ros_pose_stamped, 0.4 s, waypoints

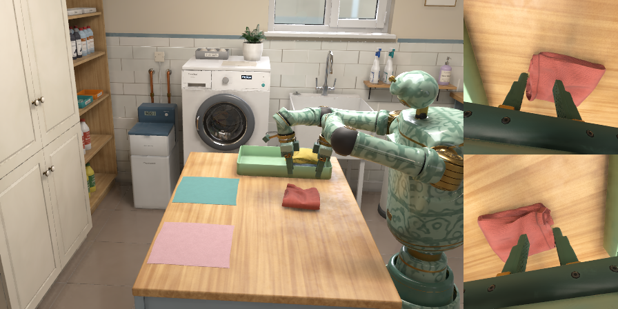R 534 -115 106, -18 2 -98, -12 -99 0, 38. L 424 -100 105, 17 -3 -98, 13 99 -1, 41. Base. Camera 668 1492 778, 6 -93 -36, -100 -7 1
right_pose: {position: {x: 0.5341, y: -0.1155, z: 0.1060}, orientation: {x: -0.994, y: 0.057, z: 0.089, w: 0.007}}
right_gripper: {position: 0.0383}
left_pose: {position: {x: 0.4245, y: -0.1005, z: 0.1051}, orientation: {x: 0.064, y: 0.994, z: -0.011, w: 0.088}}
left_gripper: {position: 0.0406}
base: {forward: 0.0000, left: 0.0000, turn_left: 0.000}

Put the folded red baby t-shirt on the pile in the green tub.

right_pose: {position: {x: 0.5483, y: -0.0094, z: 0.0838}, orientation: {x: -0.994, y: 0.070, z: 0.085, w: 0.008}}
left_pose: {position: {x: 0.4373, y: 0.0097, z: 0.0844}, orientation: {x: 0.078, y: 0.993, z: -0.011, w: 0.088}}
